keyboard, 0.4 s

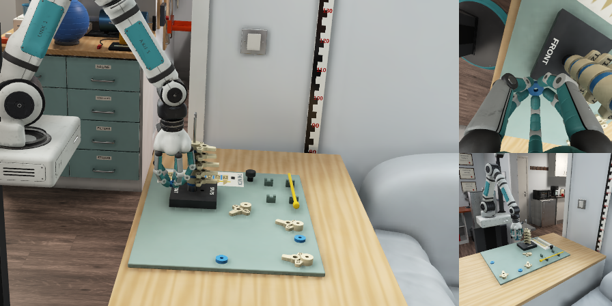R -113 708 1668, 4 100 3, 87 -1 -50, 25, tips 0 -18 147, 19 -6 147, 13 17 147, -12 17 146, -19 -6 147. Base. Camera 802, 2 35 94, 100 -6 0

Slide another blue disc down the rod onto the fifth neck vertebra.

> d8 r88 w10 q6 x15
